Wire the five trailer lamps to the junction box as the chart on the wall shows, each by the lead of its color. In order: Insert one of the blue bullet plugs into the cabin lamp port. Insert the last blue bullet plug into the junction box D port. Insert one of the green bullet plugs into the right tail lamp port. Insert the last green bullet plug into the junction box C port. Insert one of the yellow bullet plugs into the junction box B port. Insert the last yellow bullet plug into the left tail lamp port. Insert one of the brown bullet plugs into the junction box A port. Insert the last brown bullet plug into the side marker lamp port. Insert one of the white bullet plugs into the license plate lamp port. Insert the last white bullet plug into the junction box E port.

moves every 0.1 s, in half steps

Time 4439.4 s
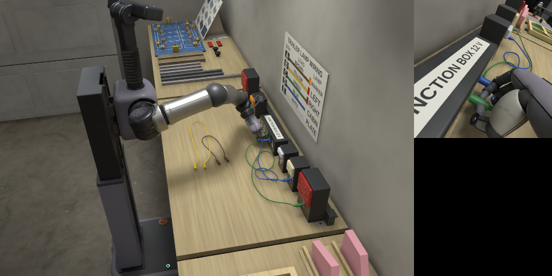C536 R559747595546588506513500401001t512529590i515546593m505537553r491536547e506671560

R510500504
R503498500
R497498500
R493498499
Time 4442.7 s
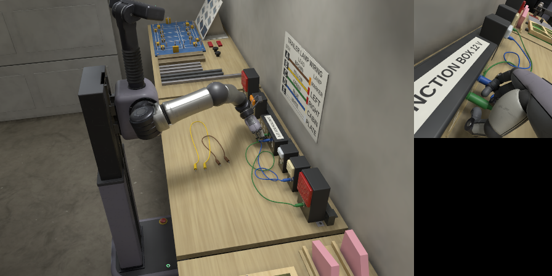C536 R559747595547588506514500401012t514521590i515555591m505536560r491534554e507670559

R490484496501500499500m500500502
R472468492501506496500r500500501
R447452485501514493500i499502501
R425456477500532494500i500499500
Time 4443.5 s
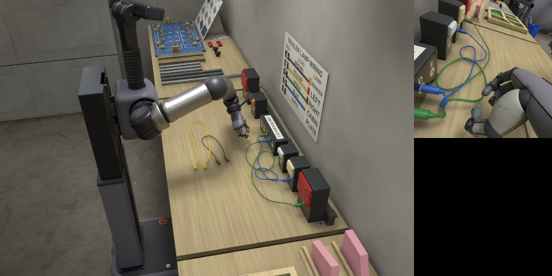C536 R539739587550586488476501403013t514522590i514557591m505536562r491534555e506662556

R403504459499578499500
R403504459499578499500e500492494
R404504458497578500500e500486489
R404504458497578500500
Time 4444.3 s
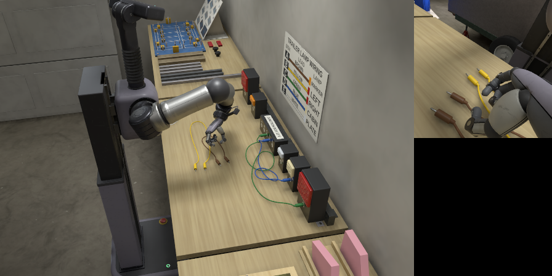C536 R505740571521584451408500461013t514522590i514557591m505536562r491534555e508660546

R416520463497570500500
R436528471499554501500
R459532482499534501500
R481526493
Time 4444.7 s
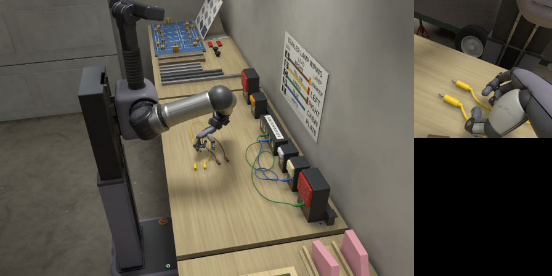C536 R493744565503584446400500495013t514522590i514557591m505536562r491534555e510662537

R493514499500506500500
hold
hold
hold
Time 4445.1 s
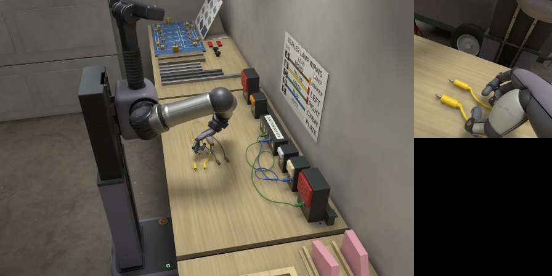C536 R492746565501584446400500498013t514522590i514557591m505536562r491534555e510663537

R500502494503498500500
R501506484508496500500
R502516466518492501500
R503522453524490501500
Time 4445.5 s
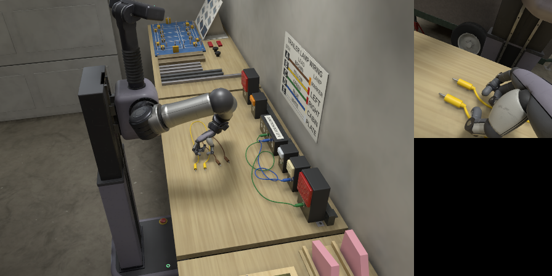C536 R492747563502586448400500496013t514522590i514557591m505536562r491534555e510663533

R503530450523490502500
R502534458518494501500
R501532473
R500524486
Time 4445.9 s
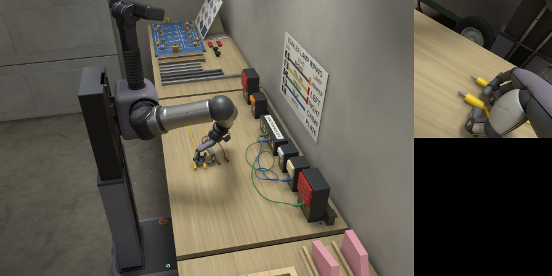C536 R493754555503592461400500491013t514522590i514557591m505536562r491534555e510665524

R500514494
R499506499500498500500
hold
hold
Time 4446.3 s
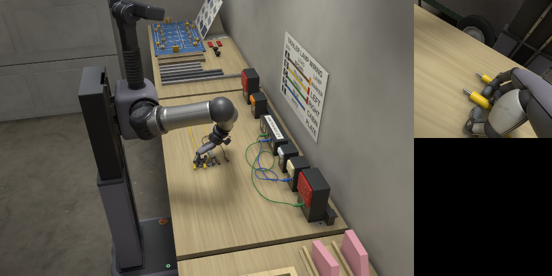C536 R493755554503592461400500491012t514522590i514557591m505536562r491534555e510666524

hold
hold
Rt500500501
hold
Rt500504500i500495500
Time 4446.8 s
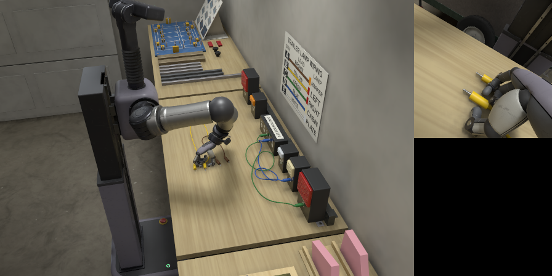C536 R493755554504592461400500490012t514522591i514557591m505536562r491534555e510666524

hold
Rt500504500
Rt500503500i500495500
Ri501495500
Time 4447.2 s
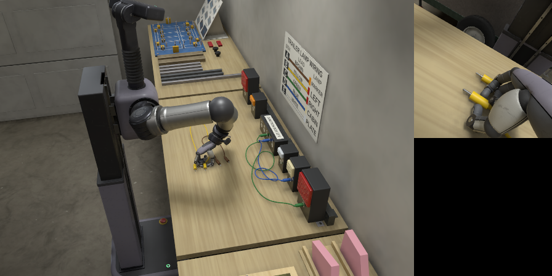C536 R493755554504592461400500490006t515526590i515552592m505536562r491534555e510666524

Rt500502500i501495500
Rt500502500i501495500
Rt500505497i501494496m500500499r500500499
Rt502515492i503486490m500500498r500500498
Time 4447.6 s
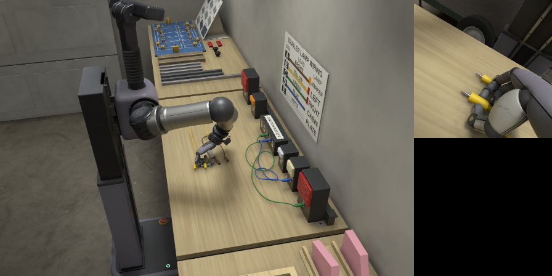C536 R493755554504592461400500490003t515527590i516548592m505536562r491534555e510666524

Rt503520487i504482485m500500497r500500497
Rt502516491i503486490m500500497
Rt501513494i502488494m500500497r500500498
R499498501t501510496i502490496m500500497r500500498
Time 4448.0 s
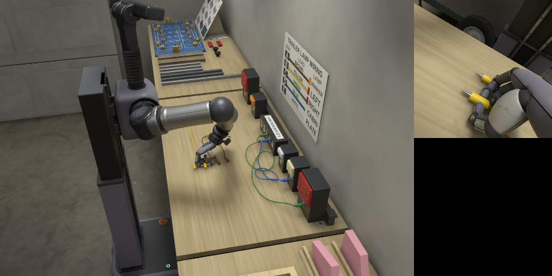C536 R493756554504592461400500490001t514529590i516547591m505536558r491534552e510666524

R499494501r500500498
R499490501i502489494m500500497r500500498
R499488501
R499490501m500500498r500501498
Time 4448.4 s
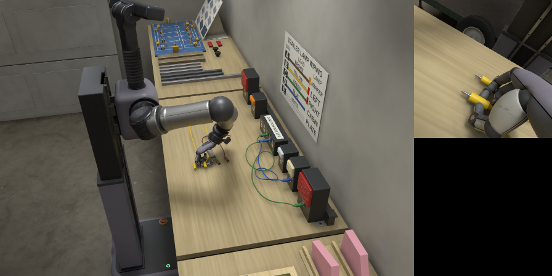C536 R493754554504592461400500490001t514528590i515547592m505536555r491534550e510665523

hold
Rm500501498r500501498
hold
hold
R499494501r500501499
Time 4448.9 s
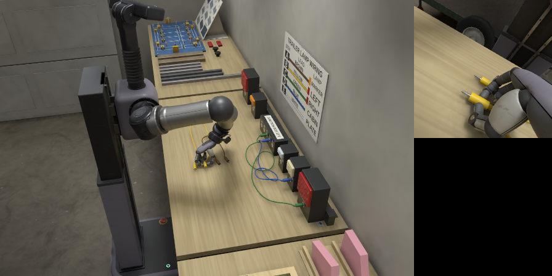C536 R493754554504592461400500490001t514528590i515547592m505537553r491535548e510664523

R499486501
R499468501
R501452504500498500500
R519442521499482499500
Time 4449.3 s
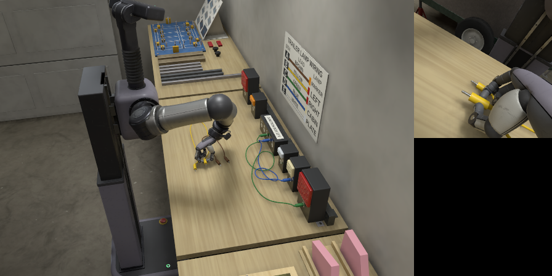C536 R493749554504592461400500490001t514528590i515547592m505537553r491536547e509662522

R536444540496460499500
R555460561493442499500
R566476572491430497500
R571488576493426496500
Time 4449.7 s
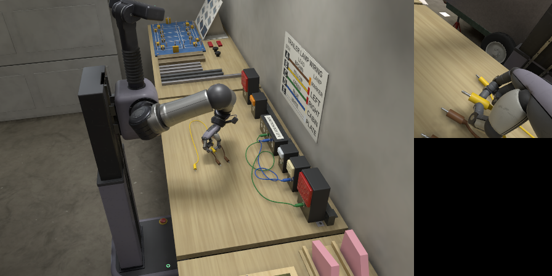C536 R502742563516591461408500461001t514528590i515547592m505537553r491536547e509659534

R572492578493424496500t503513493i503487491
R571494576494424494500t503516491i503485489
R572496575494424494500t503518490i504483488
R572496575496424493500t503520488i504481486
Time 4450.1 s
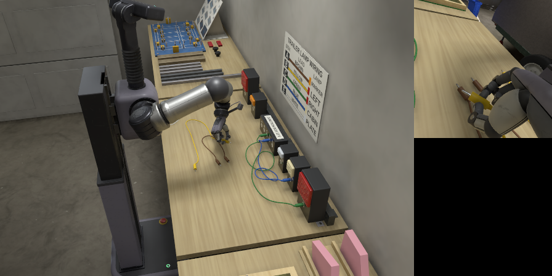C536 R516741577535589470435500424001t515529590i516547591m505537553r491536547e507660551

R574498576497424492500t504522486i505480484
R575500575498424493500t504523485i505479483
R575502575498424493500
R581506572500428492500
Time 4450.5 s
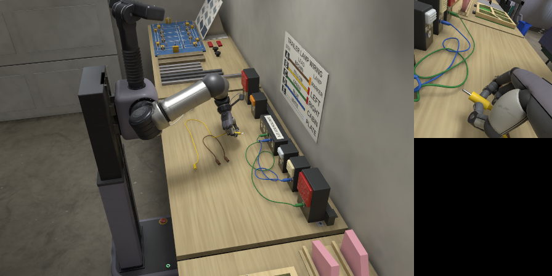C536 R529740591548587488476500403001t515529590i516547591m505537553r491536547e504662561

R583512569500432492500
R586522555501448493500
R581530540501464496500
R567530523
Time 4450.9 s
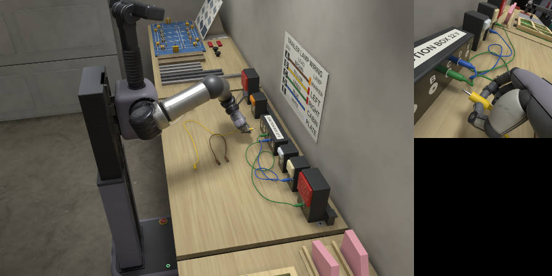C536 R544744602552585504509500400001t515529590i516547591m505537553r491536547e503666565

R547524512501492499500
R526514505
Rt503519488i504482487m500501499r500501499
Rt502515492i503485491
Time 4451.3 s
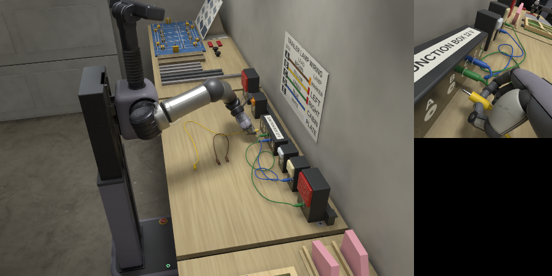C536 R551747603553585506512500401001t515529590i516547591m505538553r491536547e503670567

Rt501510495i502489494m500501499
Ri502490494
Ri502489493
R501498499499500504500
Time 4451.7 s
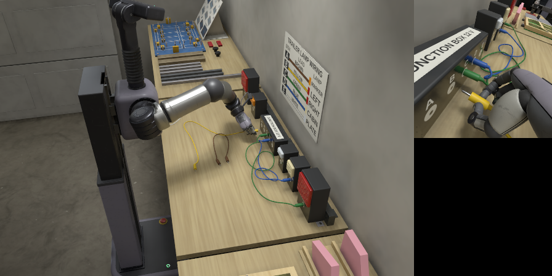C536 R551747603553585507512500401002t515528590i515547592m505539552r491537546e503670567

R503498500499498510500
R504498501497498517500
R507498501498498523500
R509498503498498523500
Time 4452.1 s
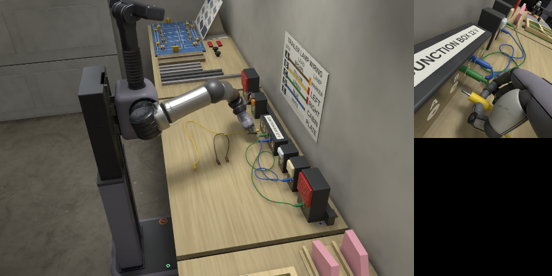C536 R551747604543590506514500401002t515528590i515547592m505539552r491537546e504671566

R510498501499498518500
R511498503
R511498503499500504500
R511498503
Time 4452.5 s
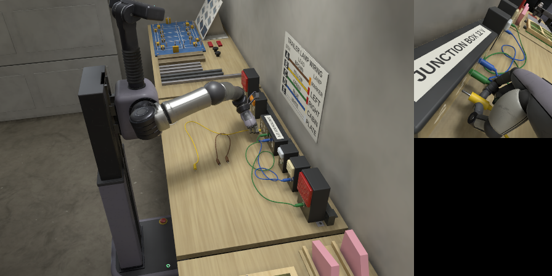C536 R553747604537593506514500401002t515528590i515547592m505539552r491537546e504673566

R509498503
R509498503m500499501r500500501
R507498501
hold
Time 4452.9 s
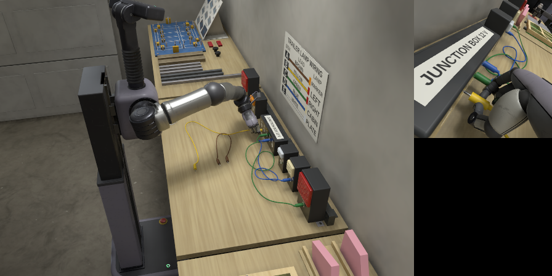C536 R555747604537593505514500401002t515528590i515547591m505538552r491537547e504674567

hold
Rt503513493i503487491
Rt503516492i504485490
Rt503518490i504483488
Rt503520488i504482486
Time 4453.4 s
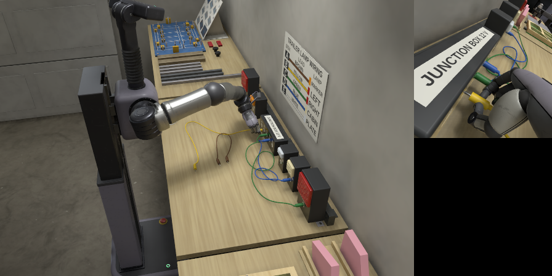C536 R555747604537593505514500401001t515528590i516547591m505538552r491537547e504674567

R501500501t504523485i505479483
R506500503
R511500503t504524484i505478482
R516498504
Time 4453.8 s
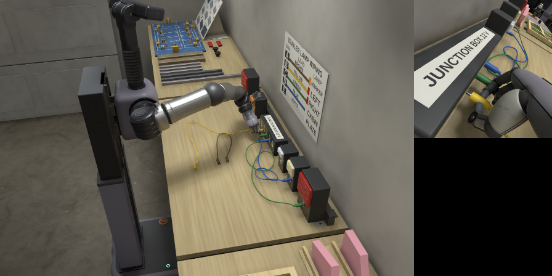C536 R556747604537593505514500401001t515529590i516547591m505538552r491537547e503675567

R517498505
R519498507
R521498507
R520500505
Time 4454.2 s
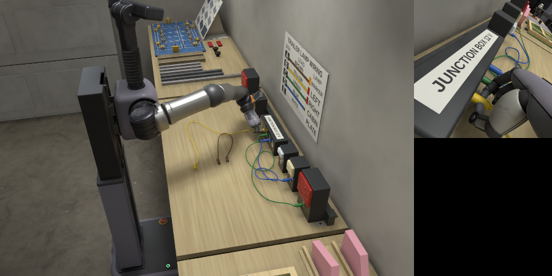C536 R558747605537593505514500401000t514529590i516547591m505538552r491537547e503677568

R519498507
hold
hold
R509498503
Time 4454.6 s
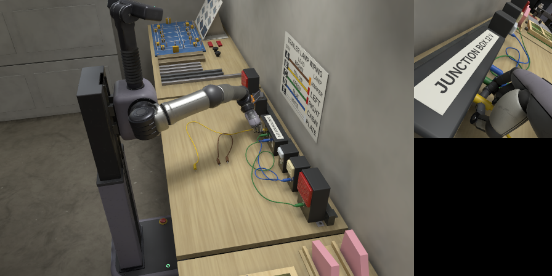C536 R558747605537593505513500401000t513530589i515548591m505538552r491537547e503678569

R501498499
R496498499
R493498496
R494498497
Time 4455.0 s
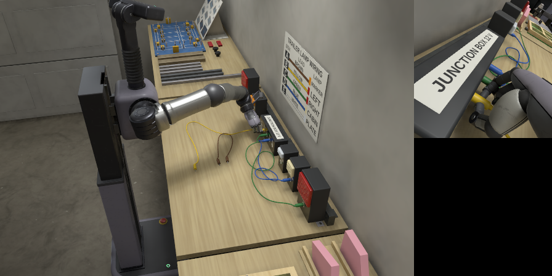C536 R558747605537593505514500401000t514529590i516547591m505538552r491537547e503676568

hold
R500498500t503520487i505480486
R504498501t502516491i504484490m500501499r500500499
Rt501511494i502488493
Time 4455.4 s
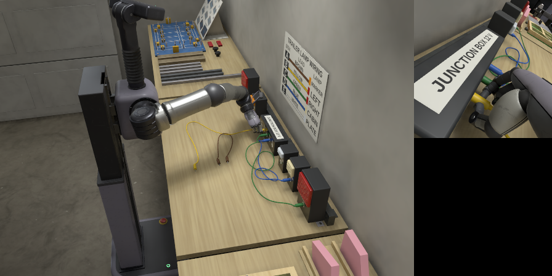C536 R558747605537593505514500401000t514529590i515547592m505538552r491537547e503676568

Rt502512493i503487492
Rt502515492i503484490
Rt503518490i504483488m500499501
Rt503520488i504481486r500500501
R500500500t504522486i505479483
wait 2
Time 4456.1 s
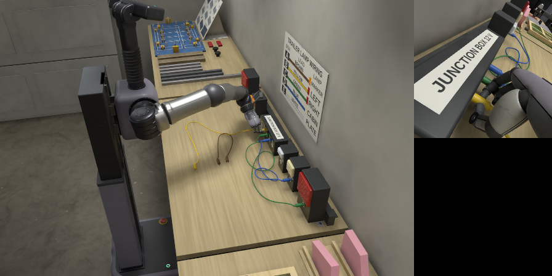C536 R558747605537593505514500401001t514529590i516547592m505538553r491537547e503676568

Ri505479484
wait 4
Rt504520487i505480485
Rt501511495i502489494
Rt500499500i500499500
Rt500498500i500501500
R500500500t500497500i499502500
Rt500497500i499503499
Rt500493500i499509499m500499503r500499502
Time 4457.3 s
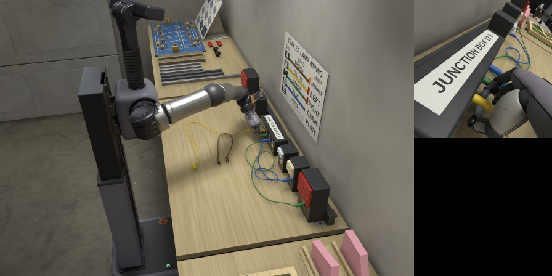C536 R558747605537593505514500401007t513525590i515551592m505538553r491537547e503676568

Rm500500505r500499504
Rt501498500i499507500m500500506r500499504
Ri499505501m500500505r500499505
Ri499505501m500500504
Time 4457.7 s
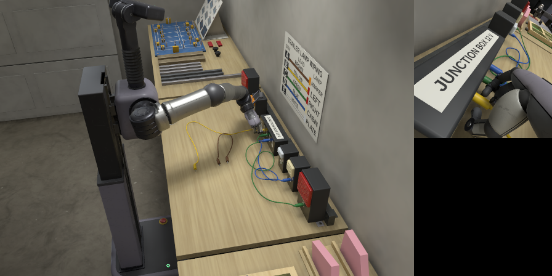C536 R558747605537593505514500401012t514521590i515555591m505537559r491535552e503676568

R494494497501500499500m500500503r500499503
R489484495501500493500r500499502
R469468489503504486500i499504502
R447454483504510479500m500500501
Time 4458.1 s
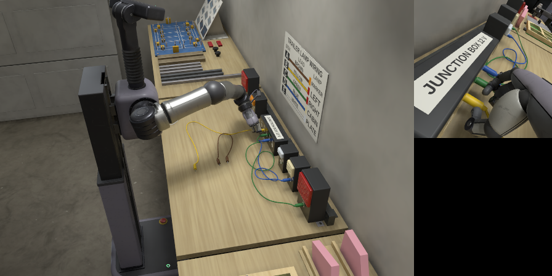C536 R556745604541591505514500401014t514522590i514559592m505537562r491534555e504673567

R422456472501528479500i500499500r500500501
R402470458501548484500i500497499
R390488447500564492500
R387498441499574496500
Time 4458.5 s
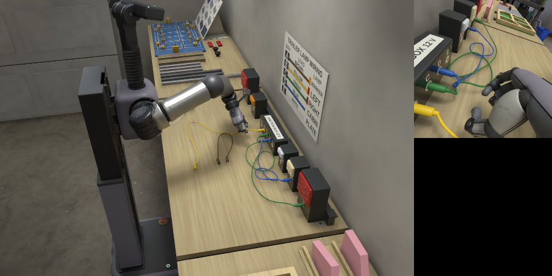C536 R539739596550586493485501401013t514521590i514557592m505537562r491534556e503664563

R387502438497578497500i500499500
R389504440497578500500
R389504440497578500500
R387504438497578500500t500500501
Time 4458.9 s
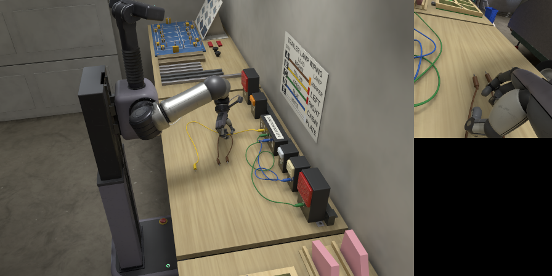C536 R522740586544585473447501415013t514522590i514557592m505537562r491534556e505663559

R387504438497578500500
R387502438497578500500
R389502440497578500500
R389502440497580500500
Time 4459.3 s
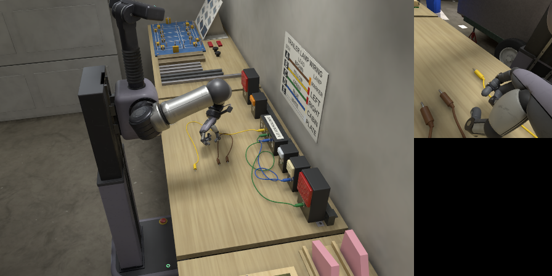C536 R499740573526584453412501453013t514521591i514557592m505537562r491534556e508662550

R394510443499576501500
R403518445499570501500
R426528459497552503500
R454532475499532501500
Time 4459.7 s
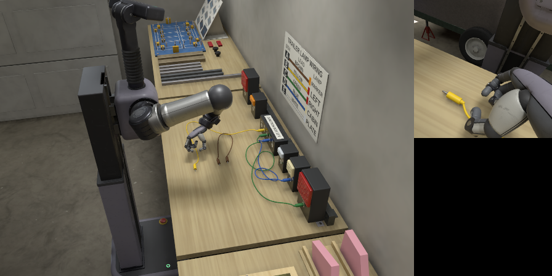C536 R483744564506584446401500489013t514521591i514557592m505537562r491534556e509661537

R479526490499516501500
hold
hold
hold
R500502500
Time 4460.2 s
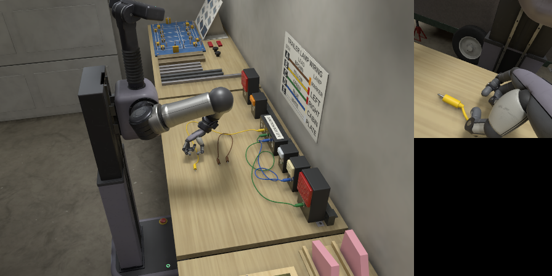C536 R481746563503584445400500494013t514521591i514557592m505537562r491534556e510663536

R500504492500498500500
R501510482
R501520465500496500500
R503528453500494500500
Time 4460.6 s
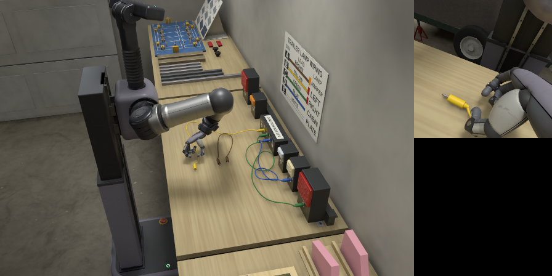C536 R482747561504584446400500493013t514521591i514557592m505537562r491534556e510664535

R502534455500494500500
R502534466
R500528480
R500520489
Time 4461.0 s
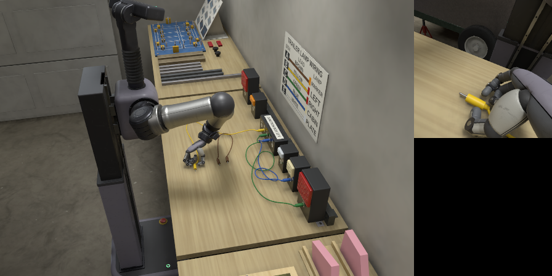C536 R482754554505584446400500490013t514521591i514557592m505537562r491534556e511666532

hold
R499504499
R500502500
hold
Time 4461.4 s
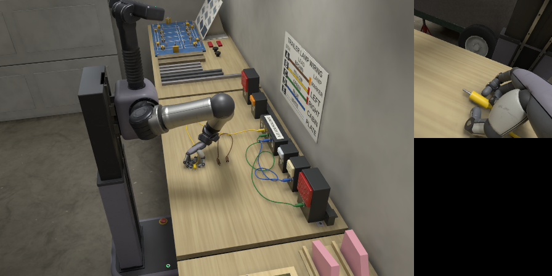C536 R482755553505584446400500490013t514521591i514557592m505537562r491534556e511667532

hold
Rt500501500m500499501
hold
hold
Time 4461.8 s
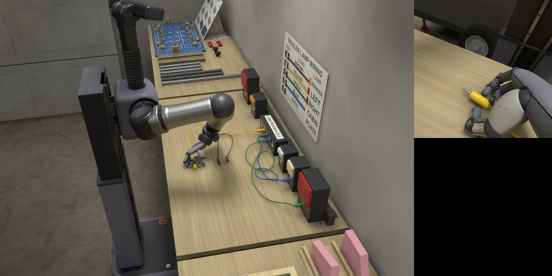C536 R482755553505584446400500490012t514522591i514557592m505536562r491534556e511667532

hold
hold
hold
Rt500500499
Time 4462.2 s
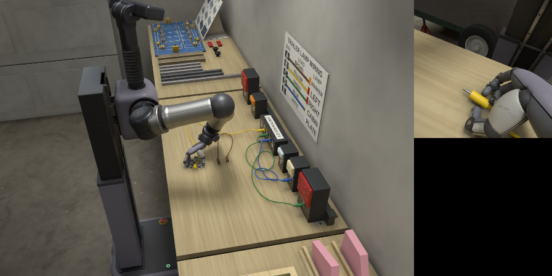C536 R482755553505584446400500490012t514522591i514557592m505536562r491534556e511667532

hold
Rm500501501
Rt500504500i501495500m500501500
R499500499
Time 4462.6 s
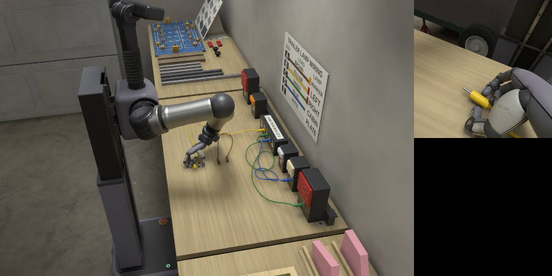C536 R482755553505584446400500490012t514522590i514556592m505536562r491534556e511667532

Ri500495500
R499500499t500502500i500495500
Rt500502500i500495500
R499496501t500502500i501495500
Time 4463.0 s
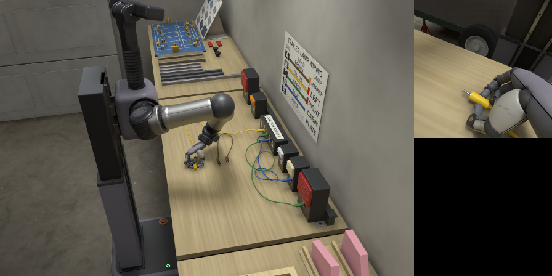C536 R482755553505584446400500490004t515527590i515550592m505537562r491534556e511667532

R500486503t500498500i500499499
R500474503t501507496i502492495m500500499r500500499
R499458501t502516492i503486490m500500497r500500497
R499442501t501513494i502489494
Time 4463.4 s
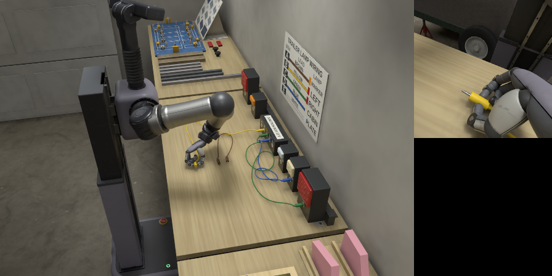C536 R482752553505584446400500490002t515528589i516547591m505537561r491534555e510664531

R499438501t501511495m500500497
R500448500m500500497r500500498
R500466500r500500498
Rm500500497r500500498
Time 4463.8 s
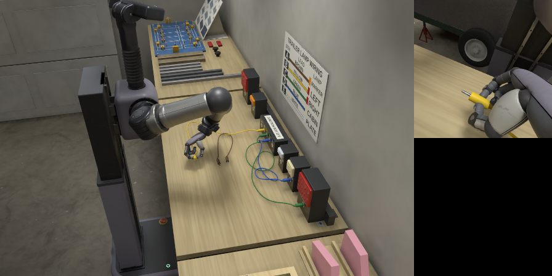C536 R482743553505584446400500490001t514528589i516547591m505537557r491534552e508658527

R499494501
Rt502510495m500500498r500500498
Rm500500498
hold
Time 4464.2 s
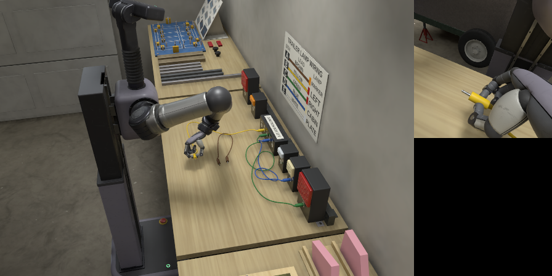C536 R482742553505584446400500490001t515528589i516547591m505537554r491534550e508658527

Rm500501498r500501498 B500501502
B500506510
B501513523
B502520535
